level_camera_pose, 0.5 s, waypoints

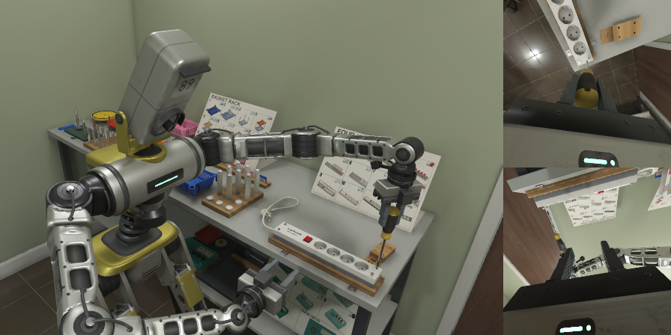R 119 648 721, 62 0 79, -78 1 62, 50. L 407 562 837, 0 100 0, 96 0 28, 33. Base. Camera 793, 2 45 89, 100 -5 0
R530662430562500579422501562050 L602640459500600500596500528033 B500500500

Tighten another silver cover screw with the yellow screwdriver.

R530662430562499579421501562050 L603643461500600500595500531023
